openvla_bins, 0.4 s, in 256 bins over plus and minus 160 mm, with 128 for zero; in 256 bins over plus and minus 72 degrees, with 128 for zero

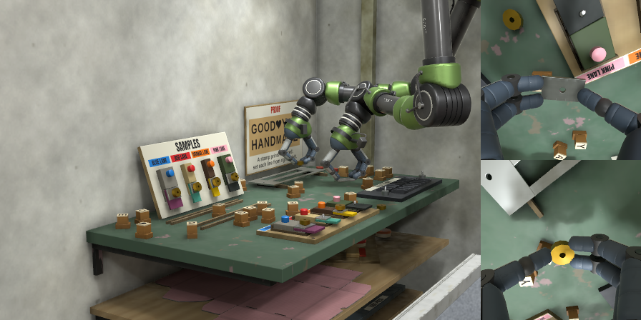R 187 14 2169, 6 98 18, 90 -13 41, 17, tips 0 -17 129, 12 17 131, -12 16 130. L 291 55 1908, 2 99 17, -92 8 -38, 36, tips 0 27 129, 12 -26 131, -12 -26 131. Base. Camera 435, -1 -99 -16

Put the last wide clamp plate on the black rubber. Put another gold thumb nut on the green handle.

128 128 128 128 128 128 4 128 128 128 128 128 128 128 128 128 132 149 92 127 90 122 43 128 128 128 128 128 128 128 128 128 128 128 128
